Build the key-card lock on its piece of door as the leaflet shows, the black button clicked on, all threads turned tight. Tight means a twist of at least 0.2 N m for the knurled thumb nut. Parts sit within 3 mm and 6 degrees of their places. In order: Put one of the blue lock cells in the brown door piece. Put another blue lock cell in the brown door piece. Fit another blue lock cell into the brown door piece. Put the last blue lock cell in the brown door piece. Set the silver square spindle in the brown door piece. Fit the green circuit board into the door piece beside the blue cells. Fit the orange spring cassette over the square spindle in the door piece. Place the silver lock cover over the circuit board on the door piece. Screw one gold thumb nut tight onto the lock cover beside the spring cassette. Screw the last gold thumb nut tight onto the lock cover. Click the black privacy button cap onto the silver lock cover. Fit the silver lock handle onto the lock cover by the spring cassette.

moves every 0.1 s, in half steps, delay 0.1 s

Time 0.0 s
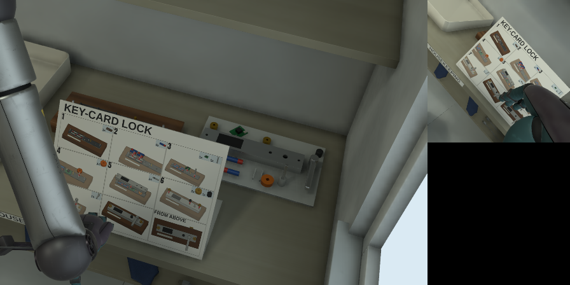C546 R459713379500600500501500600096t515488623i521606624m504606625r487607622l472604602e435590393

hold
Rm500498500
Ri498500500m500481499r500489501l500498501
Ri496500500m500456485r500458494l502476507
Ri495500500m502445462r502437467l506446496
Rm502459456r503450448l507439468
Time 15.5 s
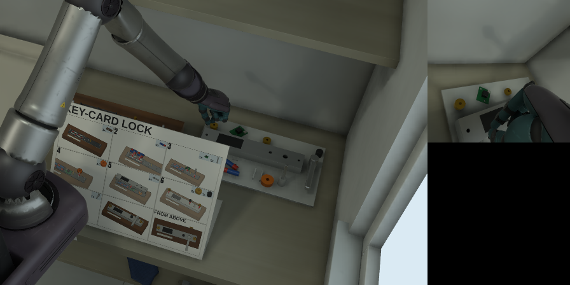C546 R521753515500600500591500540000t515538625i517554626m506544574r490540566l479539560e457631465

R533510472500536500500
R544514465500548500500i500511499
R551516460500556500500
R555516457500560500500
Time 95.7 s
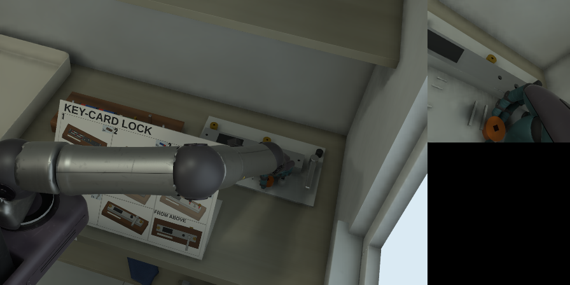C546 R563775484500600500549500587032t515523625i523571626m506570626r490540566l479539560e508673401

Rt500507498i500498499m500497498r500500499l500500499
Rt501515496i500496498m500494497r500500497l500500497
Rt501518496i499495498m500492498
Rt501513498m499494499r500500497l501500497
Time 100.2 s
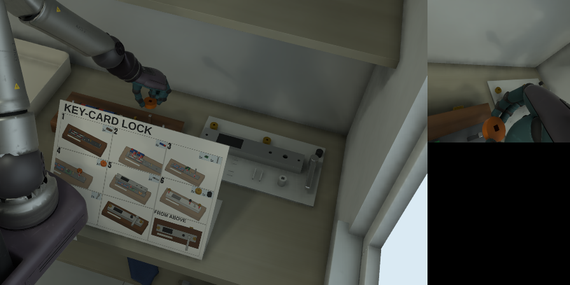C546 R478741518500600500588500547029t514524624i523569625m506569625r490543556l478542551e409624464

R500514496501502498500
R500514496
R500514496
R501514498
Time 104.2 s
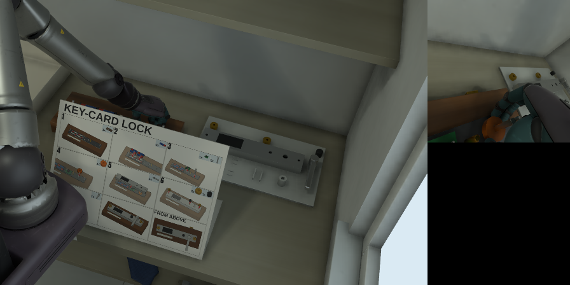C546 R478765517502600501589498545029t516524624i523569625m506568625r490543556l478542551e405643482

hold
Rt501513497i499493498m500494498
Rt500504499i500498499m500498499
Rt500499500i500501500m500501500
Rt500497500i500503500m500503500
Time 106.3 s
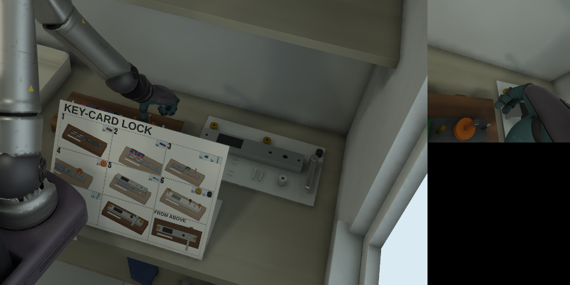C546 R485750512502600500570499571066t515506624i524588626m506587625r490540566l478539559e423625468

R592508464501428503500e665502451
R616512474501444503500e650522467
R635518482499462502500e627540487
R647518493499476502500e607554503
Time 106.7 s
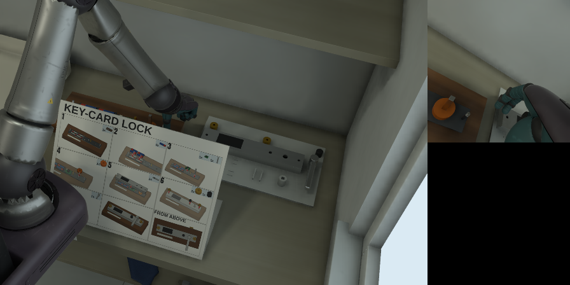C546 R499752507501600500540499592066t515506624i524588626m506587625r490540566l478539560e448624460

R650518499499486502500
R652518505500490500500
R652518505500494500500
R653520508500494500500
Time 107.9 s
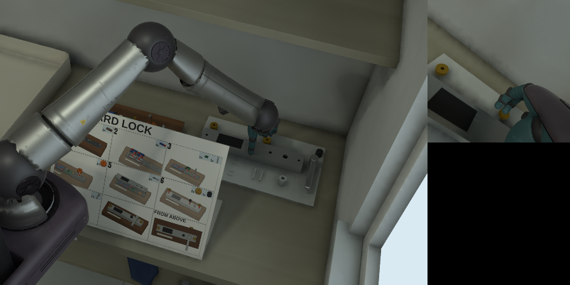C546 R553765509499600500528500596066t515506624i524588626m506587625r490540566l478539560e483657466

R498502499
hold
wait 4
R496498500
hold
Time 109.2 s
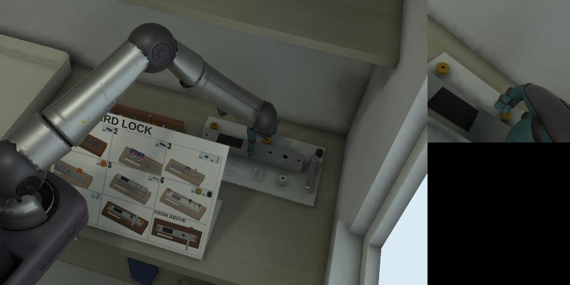C546 R553766510500600500528500596066t515506624i524588626m506587625r490540566l478539560e483658466

R497522501
R498530499
R498532499
R498532499
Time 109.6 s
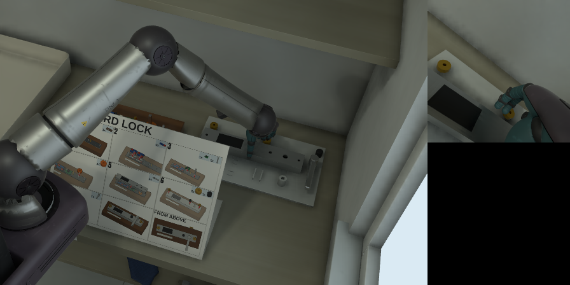C546 R553770510500600500528500596066t515506624i524588626m506587625r490540566l478539560e484660466

R498524499
R498516499
hold
R498504499
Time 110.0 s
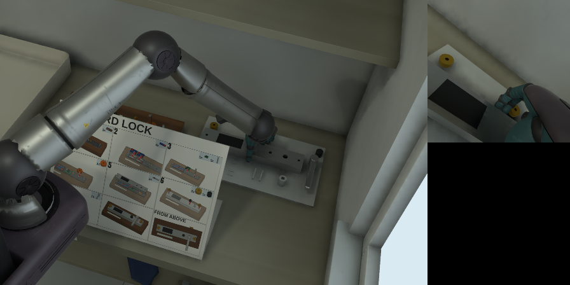C546 R553774510500600500528500596066t515506624i524588626m506587625r490540566l478539560e485663466

hold
hold
hold
Rt500505500i500496500m500495500
hold
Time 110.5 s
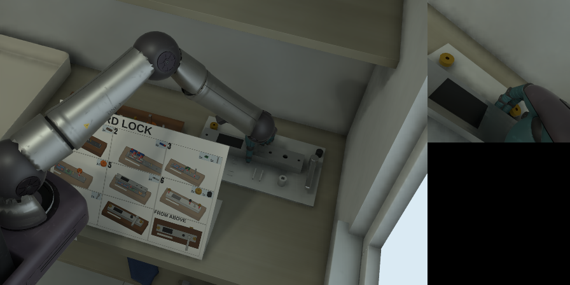C546 R553774510500600500528500596066t515507624i524588626m506587625r490540566l478539560e485663466

Ri500496500m500495500
Rt500504500i500496500m500495500
Rt500504500i500495500m500495500
Rt500504500i500495500m500495500
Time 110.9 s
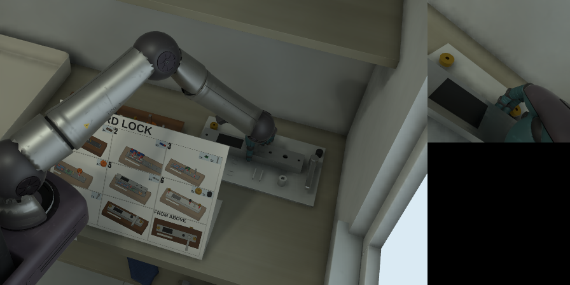C546 R553774510500600500528500596054t515512624i524582626m506581625r490540566l478539560e485663466

Rt500499500i500495500m501500500
Rt500506499i500497499m500497499
Rt501521497i499492499m500491498r500501498l501500498
Rt502534493i499486498m499485496r500500497
Rt503536491i499483497m499483495r500500497l501500497
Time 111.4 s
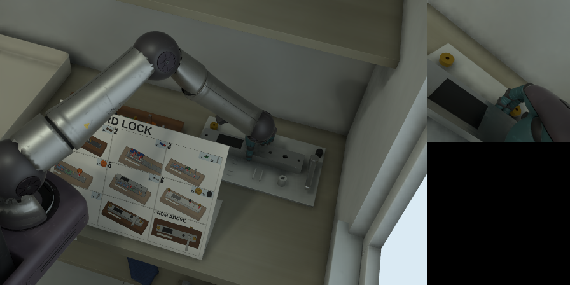C546 R553774510500600500528500596050t515514624i523579625m506579625r490540565l479539559e485663466

Rt503536490i499481497m499481495r500500497
R498494499t503536490r500500497l501500497
R498476499r500500497
R496450498i498481496r500500497l500500498
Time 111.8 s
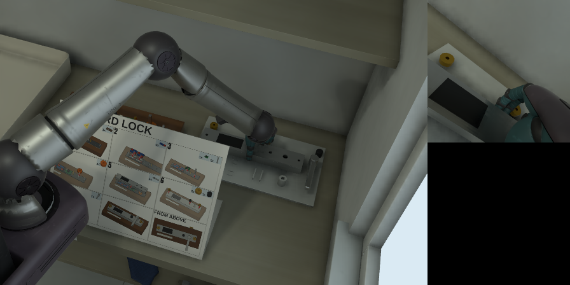C546 R553774510500600500528500596049t515515624i524579626m506579625r490540561l479539556e485663466

R496416498r500501497l500500498
R489390499500502500500e464428492
R464386503500508500500r500501498l500501498
R434396508500516500500
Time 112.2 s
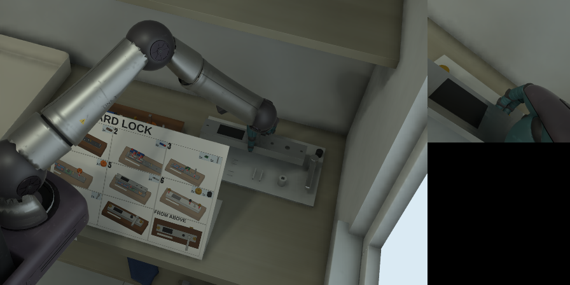C546 R552762510500600500529500596049t515515625i523578625m506579625r490541558l479539553e482657466

R402422513500524500500
R382444516500530500500r500501499l500501499
R371460516500532500500
R366470516500532500500
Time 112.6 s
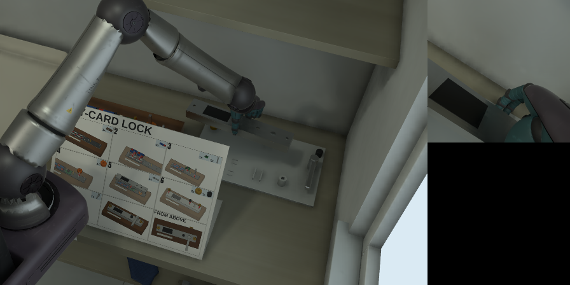C546 R538750512500600500540500591049t515515625i523578625m506578625r490541557l478541552e469641466

R366474516500532500500r499501499l500501499
R366476516499532502500
R366476516499526502500
R366476516499518502500
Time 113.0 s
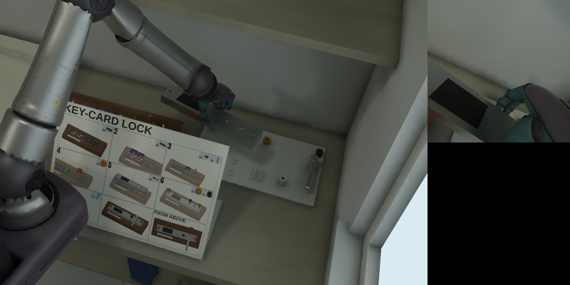C546 R518746515500600500556500583049t515515625i523578625m506578625r490542556l478542551e454630465

R366476516500506500500
R366476516500496500500
R365476514500484500500
R367476515498476499500
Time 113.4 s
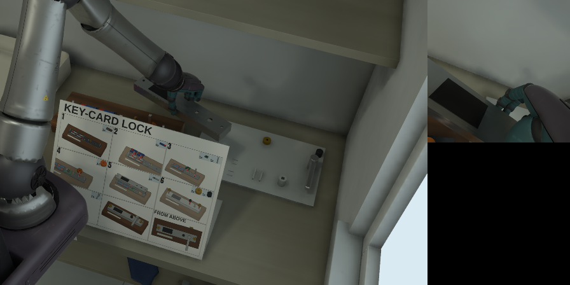C546 R497742518500600500559500581049t515515625i523578625m506578625r490542556l478542551e441623461

R367478515500470500500
R366478516500468500500
R366480516499466502500
R367484515499466502500e460482474
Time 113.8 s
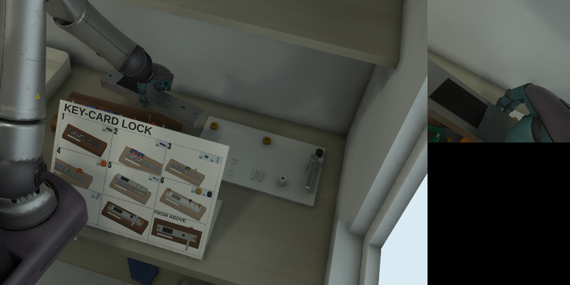C546 R476739521501600500546500589049t515515625i523578625m506578625r490542556l478542551e432618455

R379506514499468502500e447498501
R394532511500472500500e428518536
R425562507
R460576503500490500500
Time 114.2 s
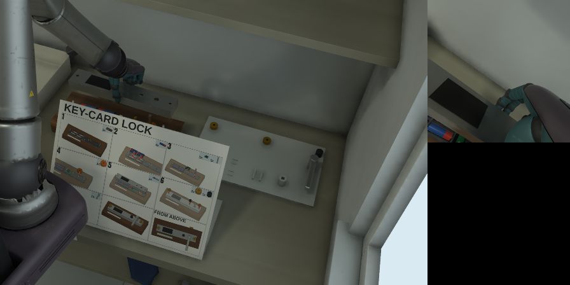C546 R458741524500600499531501595049t515515625i523578625m506578625r490542556l478542551e425616454

R487572500
R501556498
R504534497
hold
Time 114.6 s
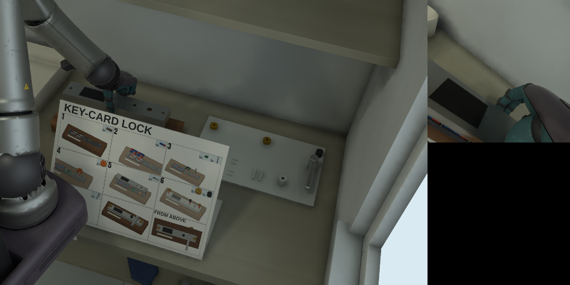C546 R454751524500600499528501596049t515515625i523578625m506578625r490542556l478542551e416624466

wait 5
R502498496
hold
hold
R502500496
R502502496
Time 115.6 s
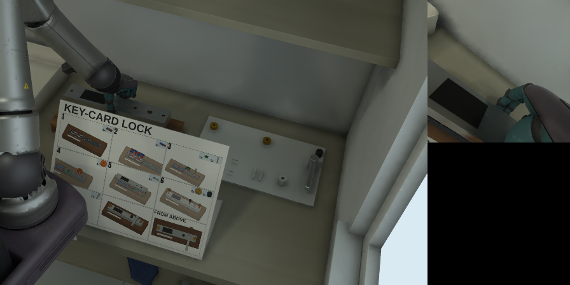C546 R455753524500600500528500596049t515515625i523578625m506578625r490542556l478542551e415626468

R502506496
R499508497502498501500
R499510497
R499512497
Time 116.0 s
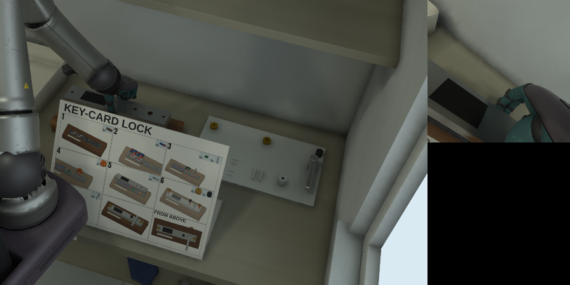C546 R455754524500600500528500596049t515515625i523578625m506578625r490542556l478542551e414627469

R502512496
R501512498
R501512498
R501512498
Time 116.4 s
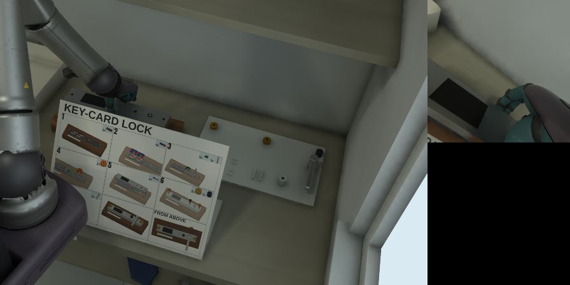C546 R455757524500600500527500596049t515515625i523578625m506578625r490542556l478542551e414629471

R502512496
R502512496
R501512498
R499512497
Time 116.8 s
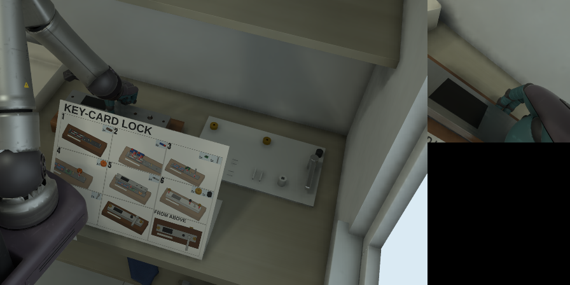C546 R455759524500600500527500596049t515515625i523578625m506578625r490542556l478542551e413631473

R499512497
R500512496
R501512498t502536490m500481495r500501500e491518513
R501512498
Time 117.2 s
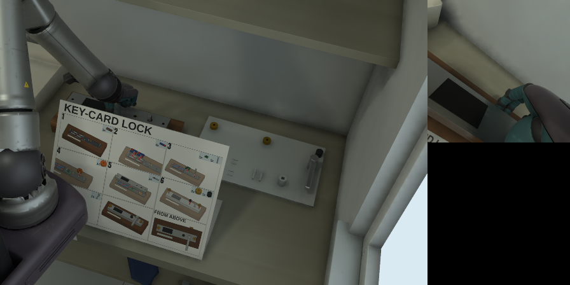C546 R455761524500600500527500596049t515515625i523578625m506578625r490542556l478542551e412633475

R501512498
R499512497
R502512496
R501512498
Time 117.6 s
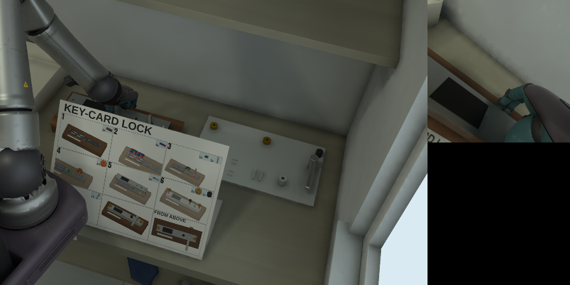C546 R455763524500600500527500596049t515515625i523578625m506578626r490543556l478542551e411636477

hold
R501504498
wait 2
R500502496t501528494i499486498m500486497
Rt500510499i500495500m500495499
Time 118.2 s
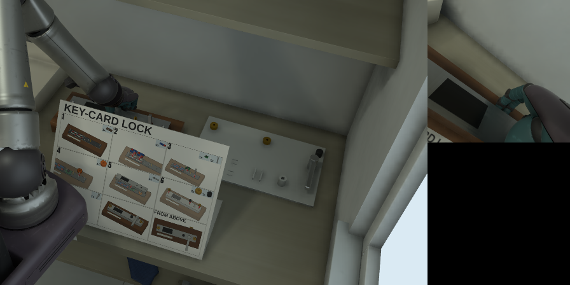C546 R455765524500600500527500596049t515515625i524579625m506579626r490543556l478542551e411637478

Rt500499500i500501500m500501500
Rt500497500i500503500m500503500
Rt500495500i500505500m500505500
Rt500490500i500511500m500510500r500498503l501498503
Rt500493500i500507500m500507500l500499503
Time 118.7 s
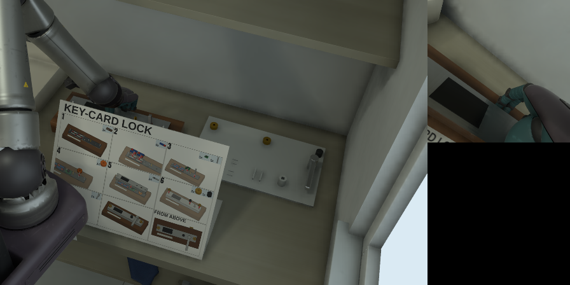C546 R455765524500600500527500596058t515510625i524583626m506583626r490543556l478542551e410637478

R501498498t500497500i500502500m500503500r500498507l501498506
R501494498m500499500r500500504l500499504
R501474498t500501500r500500503
R503446499t500501500r500500502l500500502
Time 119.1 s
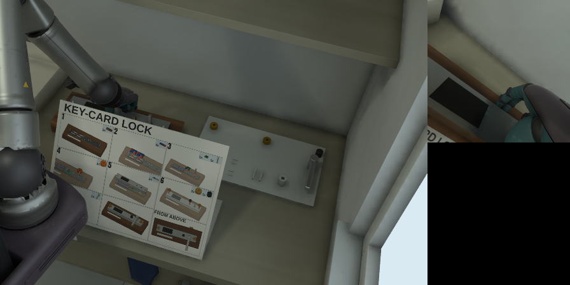C546 R455765524500600500527500596068t515505625i524588626m506588626r490541562l478540557e410637478

R508412498r500500502
R520392497r500500502l501500502e556406405
R557404495500502500500r500500502e573424419
R596434495500504500500
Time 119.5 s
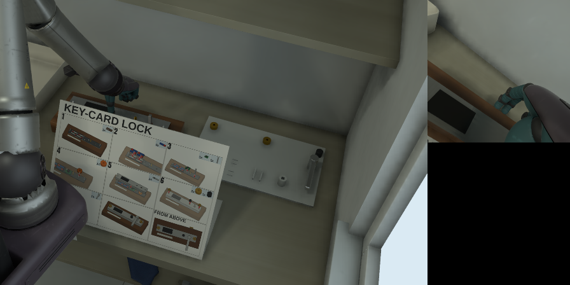C546 R456752524499600500527500596067t515506625i524588626m506588626r490541565l478539559e415628470

R628470494500506500500r500499501
R643498496500508500500
R647510493
R650518492500508500500e578540537
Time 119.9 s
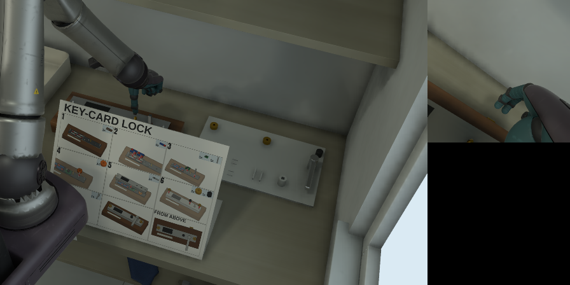C546 R475747524500600500530500595067t515506625i524588626m506588626r490540566l479540559e428623464

R647518493500506500500
R647520493501508498500
R649518494501508498500
R649518494501508498500
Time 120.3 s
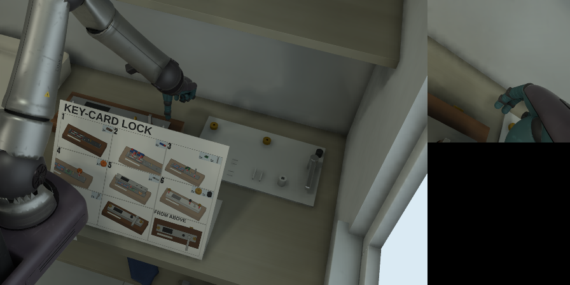C546 R497750523500600500534500594067t515506625i524588626m506588626r490540566l479540559e441630470

R649518494500508500500
R647520493500508500500
R647520493
R647520493501506498500
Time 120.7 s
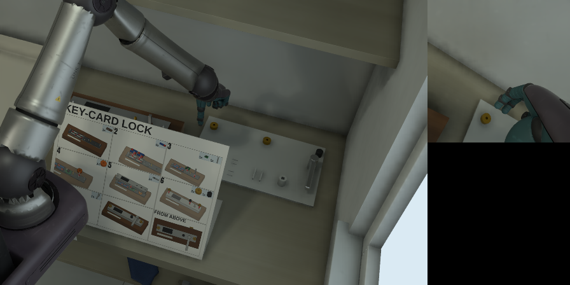C546 R521754523500600500538501593067t515506625i524588626m506588626r490540566l479540559e453639474

R647518493501508498500
R647518493501508498500
R646520495501508498500
R642526495500508500500
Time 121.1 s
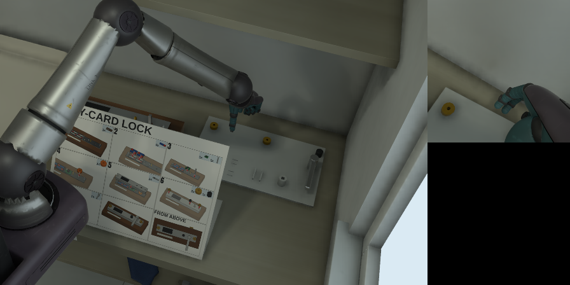C546 R543757522500600500541500591067t515506625i524588626m506588626r490540566l479540559e466651476

R624536494
R596548495
R561552497501502498500
R530548498
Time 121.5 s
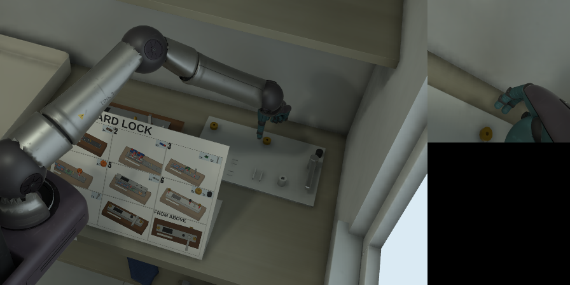C546 R562763521499600499544501590067t515506625i524588626m506588626r490540566l479540559e478666475

R512532499
R501518498
hold
hold
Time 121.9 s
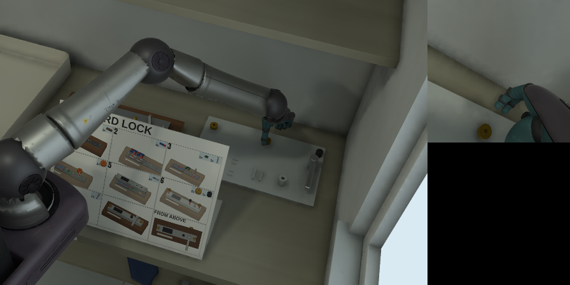C546 R565768521500600500544500590067t515506625i524588626m506588626r490540566l479540559e482673474

hold
R498498499
hold
hold
R498496499
R497496501
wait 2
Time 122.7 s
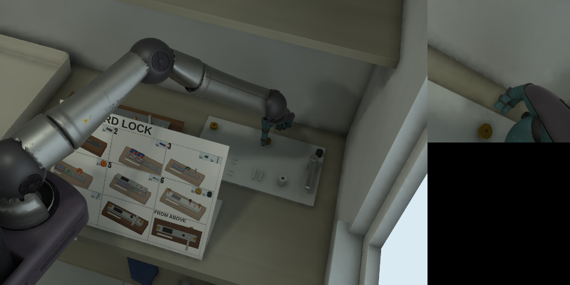C546 R565768521500600500544500590067t515506625i524588626m506588626r490540566l479540559e482673474

hold
R498500499t500505500i500496500m500494500
Rt500511500i500490500m500488500
R498502499i500490500m500488500
R498502499t500510500i500489500m500488500
